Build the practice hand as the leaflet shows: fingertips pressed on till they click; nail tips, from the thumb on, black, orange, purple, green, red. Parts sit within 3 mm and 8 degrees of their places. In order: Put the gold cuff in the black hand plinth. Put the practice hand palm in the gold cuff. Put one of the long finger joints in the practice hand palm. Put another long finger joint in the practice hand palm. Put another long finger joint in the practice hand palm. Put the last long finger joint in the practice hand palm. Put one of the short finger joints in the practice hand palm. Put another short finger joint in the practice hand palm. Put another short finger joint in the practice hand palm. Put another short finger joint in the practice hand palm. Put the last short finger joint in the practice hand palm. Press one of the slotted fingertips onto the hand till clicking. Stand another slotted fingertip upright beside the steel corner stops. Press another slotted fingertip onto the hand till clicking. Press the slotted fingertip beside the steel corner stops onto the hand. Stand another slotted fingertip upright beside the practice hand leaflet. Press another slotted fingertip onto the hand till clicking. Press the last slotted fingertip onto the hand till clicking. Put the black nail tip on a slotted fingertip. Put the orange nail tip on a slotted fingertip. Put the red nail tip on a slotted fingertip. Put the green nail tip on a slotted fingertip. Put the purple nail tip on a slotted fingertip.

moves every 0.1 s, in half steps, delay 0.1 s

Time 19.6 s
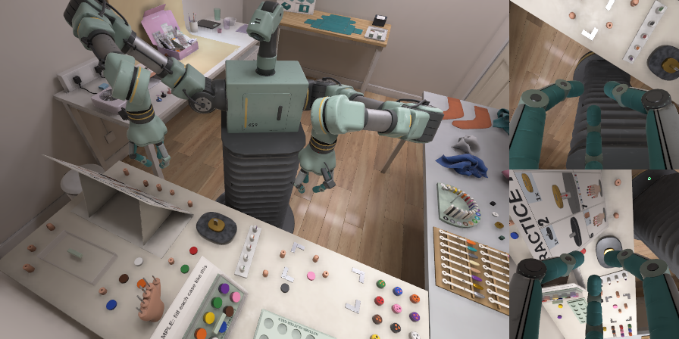C547 R439631375500600500591500540028t500478647i519511646m482511646e399558432 L548635361500600501420500439028t500522647i519489647m481489647e612592383

hold
L507494501498498499500
hold
L502498501
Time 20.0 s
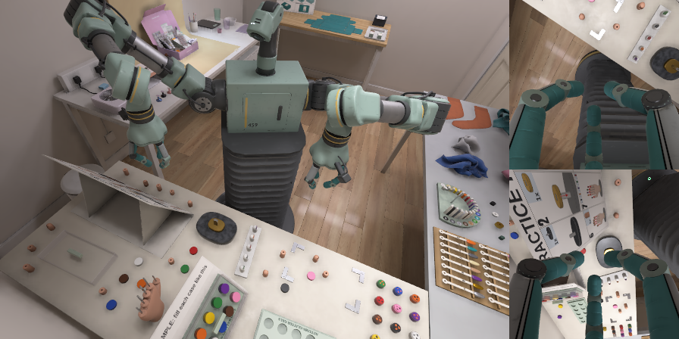C547 R439631375500600500591500540028t500478647i519511646m482511646e399558432 L552631361500600501422500438028t500522647i519489647m481489647e616589386

L500498503500500500500
hold
R500496503
R496496505498502499500
R492494506
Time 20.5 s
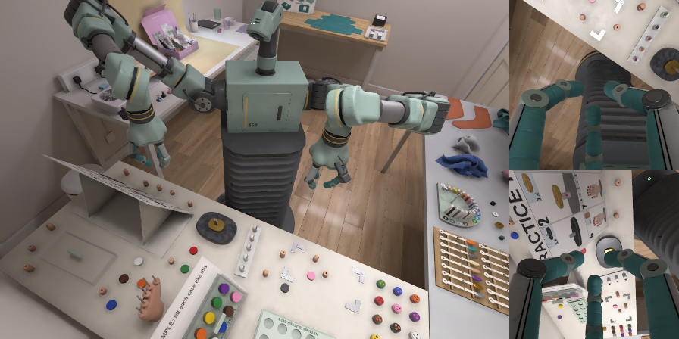C547 R438631375500600500591500540028t500478647i519511646m482511646e399558432 L552631361500600500422500438028t500522647i519489647m481489647e615589386

R487494510497504497500
R482492511497506497500
R475492513497506495500
R473492513497508495500
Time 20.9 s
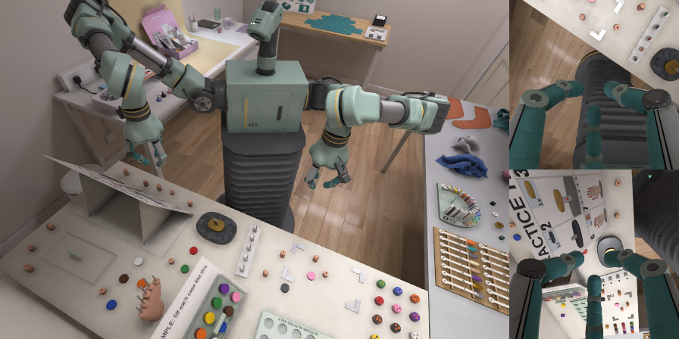C547 R436630376502600499592499538028t500478647i519511646m482511646e397559435 L552631361500600500422500438028t500522647i519489647m481489647e615589386

R470492516495508493500
R467492519495508493500e479520537
R466494521495508490500e475526542
R465498522496508489500
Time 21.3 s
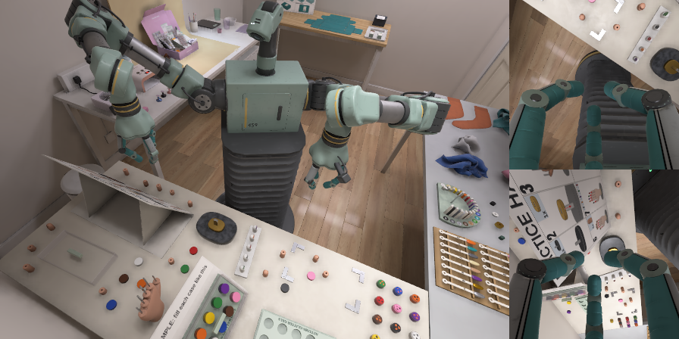C547 R431629378506600496594496534028t500478647i519511646m482511646e393563441 L552631361500600500422500438028t500522647i519489647m481489647e615589386

R465500525495508488500
R465504525496508486500
R468506525495508485500
R471510525496506483500e465560538
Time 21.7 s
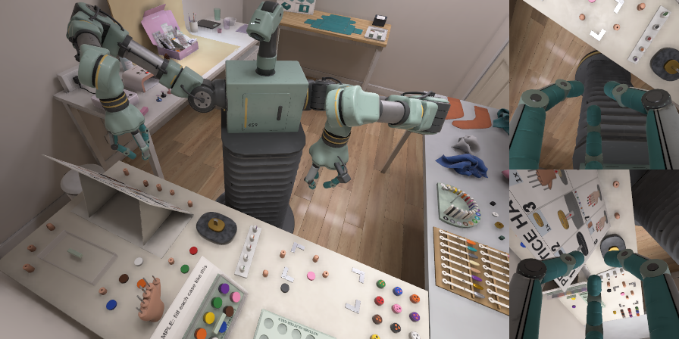C547 R425630382513599493595489530028t500478647i519511646m482511646e388569449 L552631361500600500422500438028t500522647i519489647m481489647e615589386

R476514524496504483500e463566534 L503498503
R480518523496502480500e462574528
R486522519496500480500e465576522
R491524516497496479500e466580515
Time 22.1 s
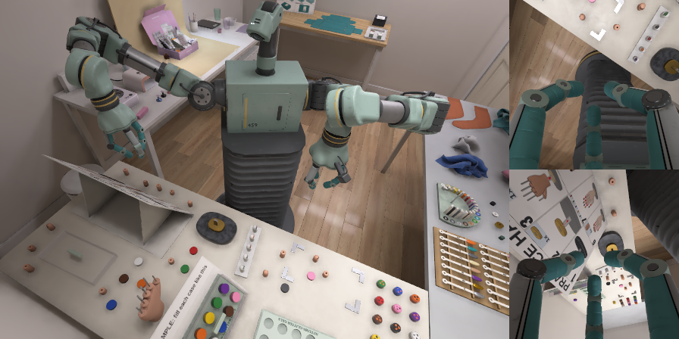C547 R421633385524597490594480528028t500478647i519511646m482511646e381580456 L552631361500600500422500438028t500522647i519489647m481489647e615589386

R500526513497494479500e469582505
R506528508497490479500e470584495
R513528503496488480500e472586486
R520526499497484482500e474586475
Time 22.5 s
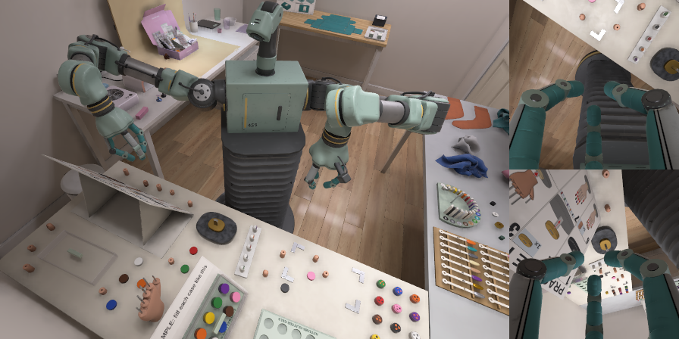C547 R421637387536593490590469532028t500478647i519511646m482511646e376593458 L552631361500600500422500438028t500522647i519489647m481489647e616589386

R527524497497482482500e479582466
R532522493497480485500e484576454
R536518489496478486500e486574449
R541514486495474488500e490564441
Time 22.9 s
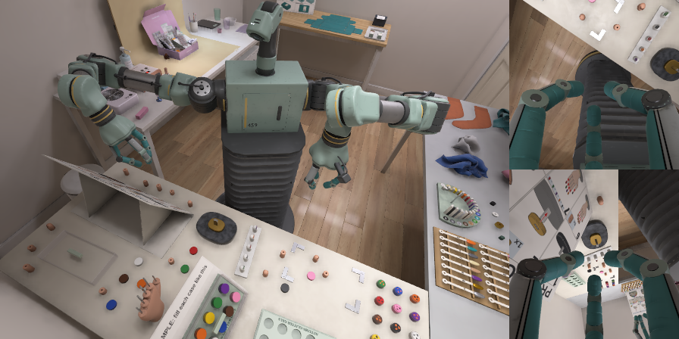C547 R425642386546588492582461541028t500478647i519511646m482511646e373606454 L552631361500600500422500438028t500522647i519489647m481489647e616589386

R546508484495472490500e494554434
R547504482495470493500e496542428
R547500482494470498500e500530423
R547494482494470500500
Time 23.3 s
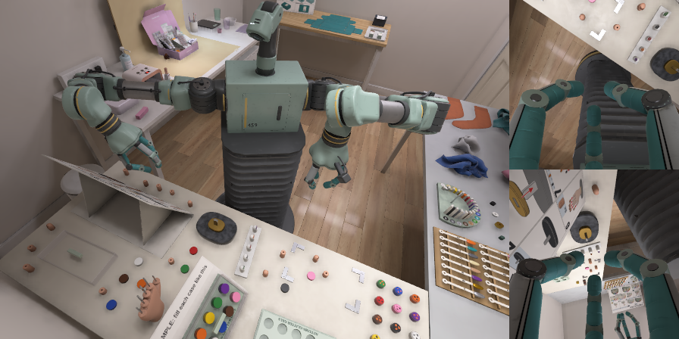C547 R432643383552585498572458554028t500478647i519511646m482511646e371616445 L552631361500600500422500438028t500522647i519489647m481489647e616589386

R546490484493470505500
R541488486495470509500
R536486486495472512500e515490428 Le500500500
R532484488495474515500e516478435
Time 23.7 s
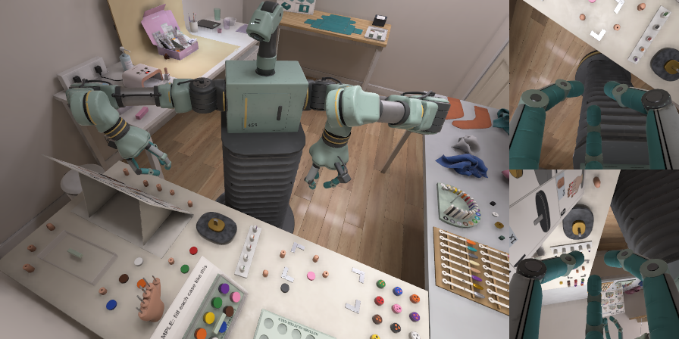C547 R439643380549587504563461567028t500478647i519511646m482511646e373618433 L552631361500600500422500438028t500522647i519489647m481489647e616589386

R526482488493476518500e518466439
R522478487492476522500e518460442
R518476489493478523500e519456448
R512476492493482523500e521448457
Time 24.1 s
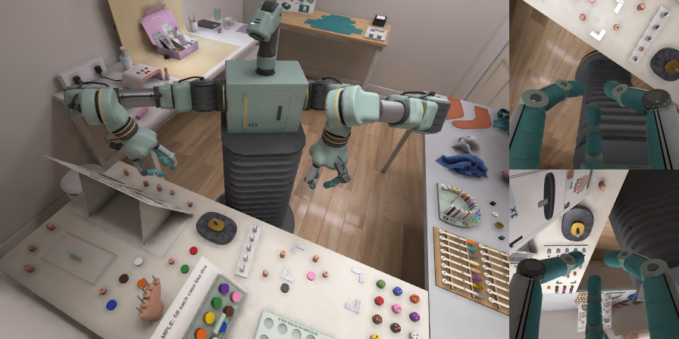C547 R442640378540591507557470577028t500478647i519511646m482511646e375614423 L552631361500600500422500438028t500522647i519489647m481489647e616589386

R508474494493484523500e520448464
R502474494493488523500e519448472
R501472496493490523500e521448473
R498472496493492523500e520446480
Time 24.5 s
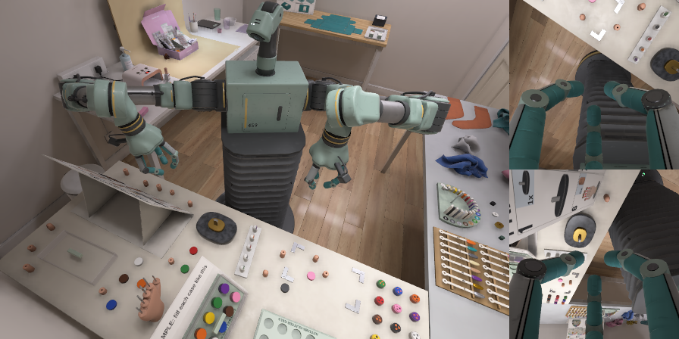C547 R443637376527596506553480582028t500478647i519511646m482511646e378606417 L552631361500600500422500438028t500522647i519489647m481489647e616589386

R497472497495492522500e520444486
R496472499495494522500e519446490
R494472500496496520500e517452493
R493474502494496519500e515460495
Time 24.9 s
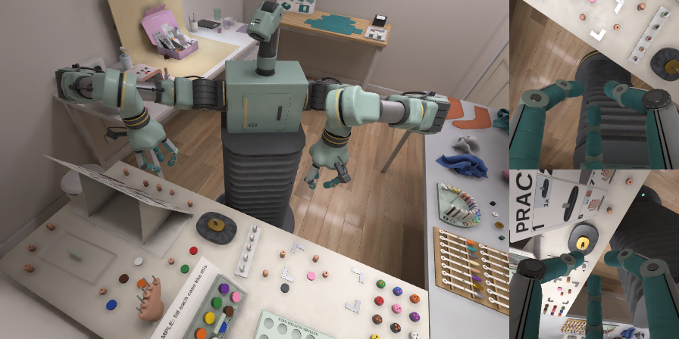C547 R442633375515599504551489585028t500478647i519511646m482511646e381598415 L552631361500600500422500438028t500522647i519489647m481489647e616589386

R493476502494498516500e514462499
R493478502495498515500e513464500
R493478502497500513500e513468500
R495482503498500511500e510474501
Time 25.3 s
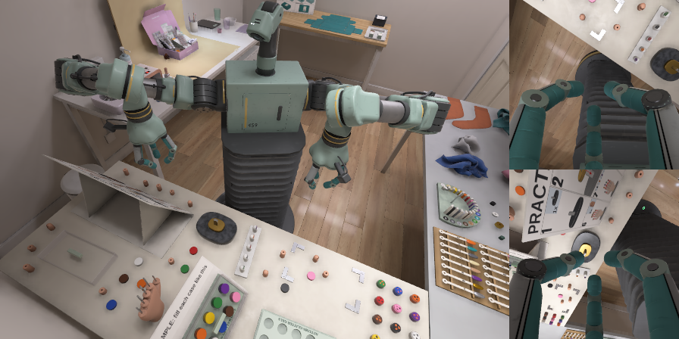C547 R440629375506600501551496586028t500478647i519511646m482511646e383591415 L552631361500600500422500438028t500522647i519489647m481489647e616589386

R495484503498500509500e508480499
R497488503498500506500e506486500
Re504490498
R500494503
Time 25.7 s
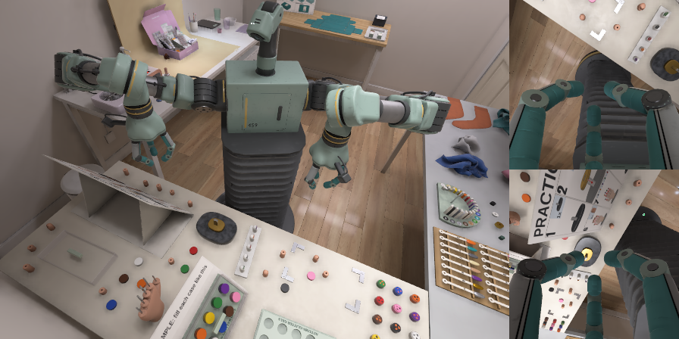C547 R439627375501600500551499586028t500478647i519511646m482511646e384588416 L552631361500600500422500438028t500522647i519489647m481489647e616589386

hold
hold
hold
R503502487t500492500i507504500m493504500
R502508467t500488500i510506500m489506500
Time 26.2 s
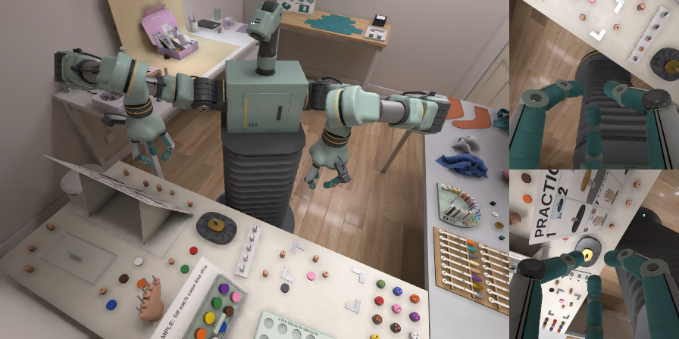C547 R439627375501600500551500586028t500478647i519511646m481511646e384587416 L552631361500600500422500438028t500522647i519489647m481489647e616589386

R501516435
R503522408
R503526386
R504530376499500502500
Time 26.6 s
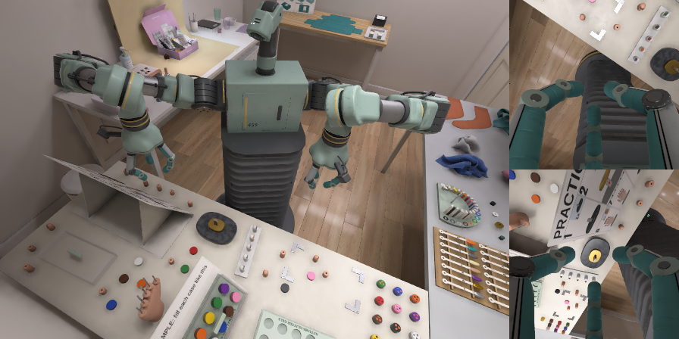C547 R439630364501600501551499586051t500467647i529517646m471517646e387586411 L552631361500600500422500438028t500522647i519489647m481489647e616589386

R502532372
R502532369
R502532369
R502532369
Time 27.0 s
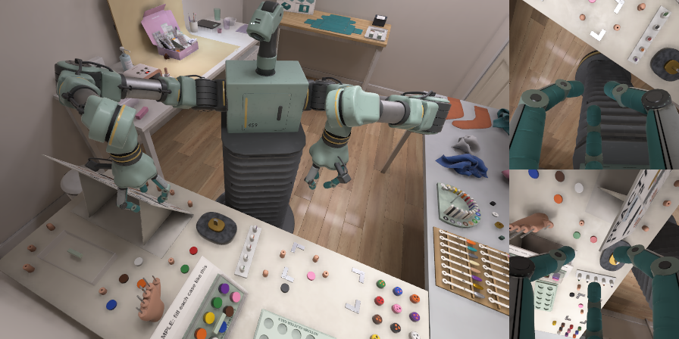C547 R439635342500600501551499586051t500466647i529517646m471517646e395585399 L552631361500600500422500438028t500522647i519489647m481489647e616589386

R502534369
R502538369
R502544372
R501550377
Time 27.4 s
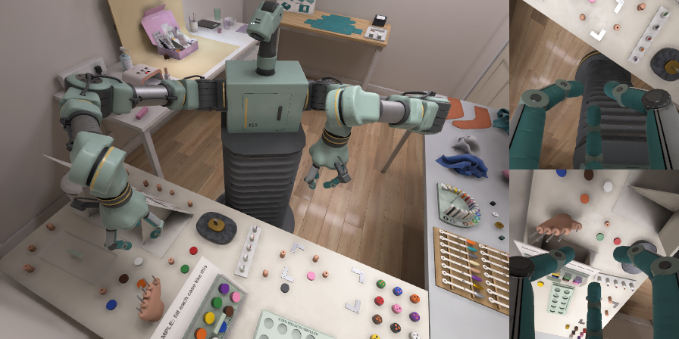C547 R439642321500600501551499586051t500466647i529517646m471517646e406587386 L552631361500600500422500438028t500522647i519489647m481489647e616589386

R502558388
R501564403
R501562432
R500552460
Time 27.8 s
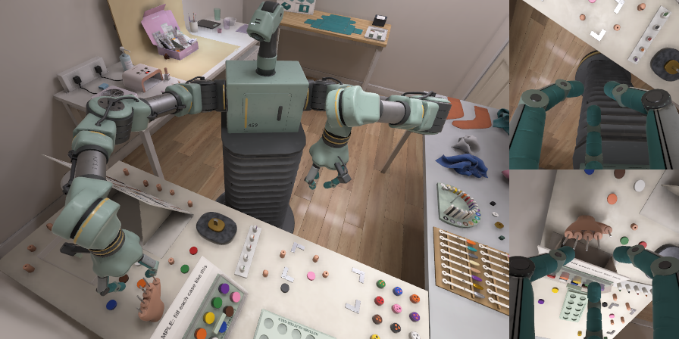C547 R439652302500600501551499586051t500466647i529517646m471517646e421594372 L552631361500600500422500438028t500522647i519489647m481489647e616589386

R500532482
hold
hold
hold
